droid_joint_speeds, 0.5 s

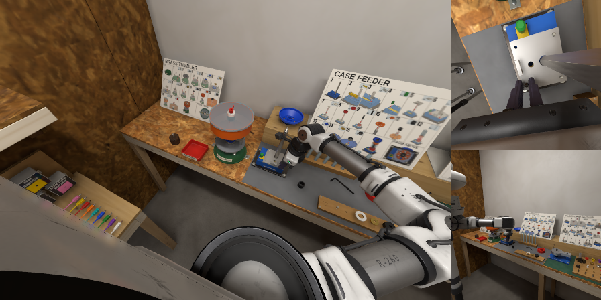R joints 62 89 -102 104 93 -71 -43, 729 -51 59, 3 18 -98, 99 -12 1, 13. Torso joints 665. Base. Camera 241 29 670, 60 24 -77, 37 -93 0

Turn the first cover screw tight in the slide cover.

[0.03, 0.05, -0.03, 0.09, -0.09, 0.11, 0.76, 0.90, -0.008, 0.000, 0.000, 0.000]
